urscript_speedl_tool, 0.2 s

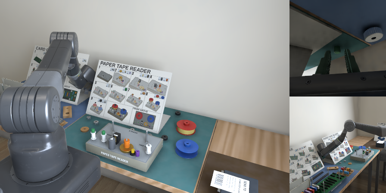R -167 624 1287, 63 74 23, -35 0 94, 29. Base. Camera 1389, 2 43 90, 100 -4 0

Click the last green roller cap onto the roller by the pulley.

speedl(in_tool([0.010, 0.000, 0.011, 0.00, 0.00, 0.00]), a=5)
rq_move(188)
set_base([0.000, 0.000, 0.00])
